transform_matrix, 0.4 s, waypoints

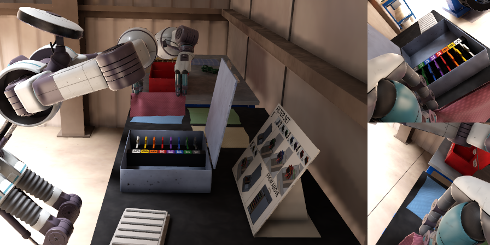R 462 84 1056, -1 -2 -100, -1 100 -2, 0, tips 20 57 150, 31 67 154, 6 68 153. L 652 77 1058, -1 0 -100, 1 100 0, 0, tips 22 -53 150, 32 -71 154, 6 -68 152. Base. Camera 593 -1654 1535, 4 94 -34, 100 -3 3
right matrix: -1.000 -0.010 -0.005 0.462 -0.010 1.000 -0.017 0.084 0.005 -0.017 -1.000 1.056; gripper: 0.000; thumb: 0.020 0.057 0.150; index: 0.031 0.067 0.154; middle: 0.006 0.068 0.153
left matrix: -1.000 0.013 -0.008 0.652 0.013 1.000 -0.003 0.077 0.008 -0.003 -1.000 1.058; gripper: 0.000; thumb: 0.022 -0.053 0.150; index: 0.032 -0.071 0.154; middle: 0.006 -0.068 0.152
base: 0.000 0.000 0.000

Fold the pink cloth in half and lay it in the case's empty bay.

right matrix: -1.000 -0.010 -0.006 0.461 -0.010 1.000 -0.018 0.084 0.007 -0.018 -1.000 1.069; thumb: 0.025 0.080 0.139; index: 0.029 0.048 0.145; middle: 0.007 0.062 0.149
left matrix: -1.000 0.017 -0.007 0.652 0.017 1.000 0.002 0.077 0.007 0.002 -1.000 1.070; thumb: 0.025 -0.076 0.140; index: 0.029 -0.051 0.146; middle: 0.006 -0.063 0.150
